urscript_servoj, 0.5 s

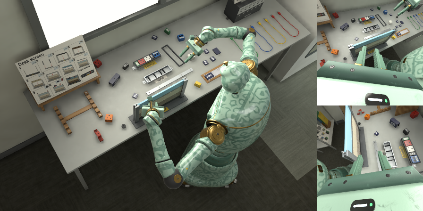R joints 65 74 -49 125 -93 63 -38, 464 -206 1029, 33 69 -64, 90 -43 -1, 44. L joints 121 82 -87 123 -76 72 -42, 436 239 1143, 34 -69 -64, -89 -45 1, 23. Torso joints 277. Base. Camera 117 964 2642, 17 -43 -88, -86 -50 8
servoj([1.1341, 1.2961, -0.8519, 2.1741, -1.6266, 1.0939, -0.6713]) # right
rq_move(152) # right
servoj([2.1109, 1.4373, -1.5263, 2.1459, -1.3296, 1.2500, -0.7307]) # left
rq_move(203) # left
set_torso([0.277])
set_base([0.000, 0.000, 0.0000])

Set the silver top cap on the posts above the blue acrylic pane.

servoj([0.9591, 1.0981, -0.9928, 2.0106, -1.8062, 0.8958, -0.7084]) # right
servoj([2.1104, 1.4373, -1.5266, 2.1454, -1.3289, 1.2495, -0.7315]) # left
